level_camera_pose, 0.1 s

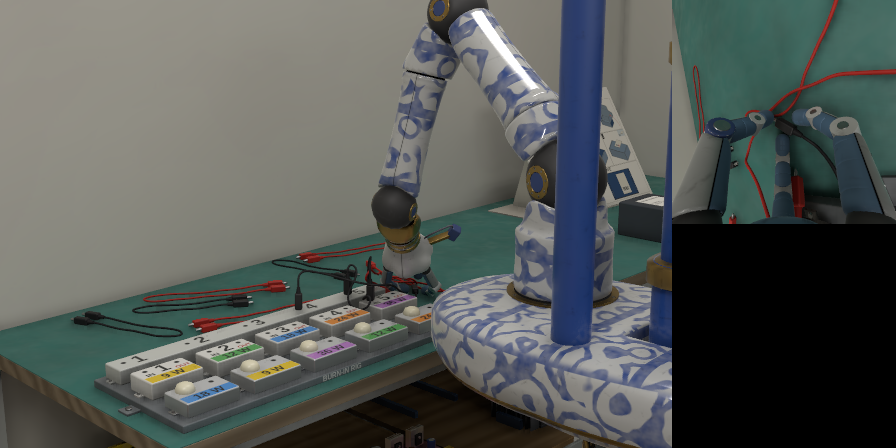R 136 581 1865, 19 74 65, -22 68 -70, 26, tips 0 -22 147, 19 8 145, -19 9 145. Base. Camera 599, 0 24 97, 100 2 0
R534645716519574565478568430026t500500500i500500500m500500500 B500500500

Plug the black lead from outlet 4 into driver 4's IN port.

R534646716519574565478568430028t500502500i500504502m500503502
